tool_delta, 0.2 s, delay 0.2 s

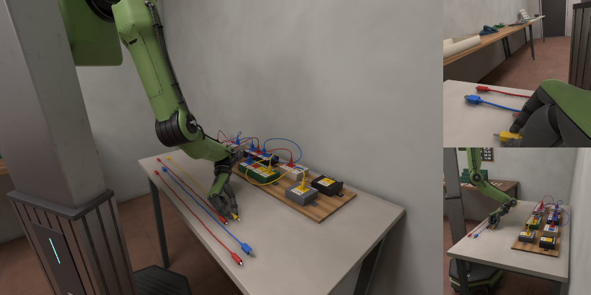R 21 445 557, 45 75 -49, -73 0 -68, 2, tips 16 32 124, 18 55 126, 6 45 63, -10 40 57. Base. Camera 1258, -1 36 93, 100 2 0

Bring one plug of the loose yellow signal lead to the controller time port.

R503500497500500500498t501517494i501483493m500500500r500497502
